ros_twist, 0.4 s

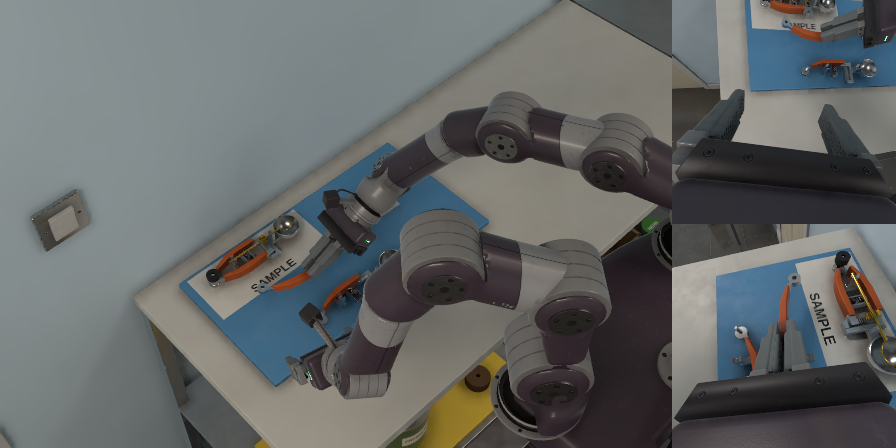R 560 179 71, 13 78 -61, 99 -11 8, 9. L 369 323 171, 64 -21 -74, -26 -96 6, 94. Base. Camera -239 803 1446, 48 -41 -78, -68 -73 -3

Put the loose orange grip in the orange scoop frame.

right_twist: {linear: {x: -0.183, y: -0.097, z: 0.026}, angular: {x: 0.01, y: 0.13, z: 0.10}}
right_gripper: {position: 0.000}
left_twist: {linear: {x: -0.001, y: 0.000, z: 0.000}, angular: {x: 0.00, y: 0.00, z: 0.00}}
left_gripper: {position: 0.094}
cmd_vel: {linear: {x: 0.000, y: 0.000}, angular: {z: 0.000}}
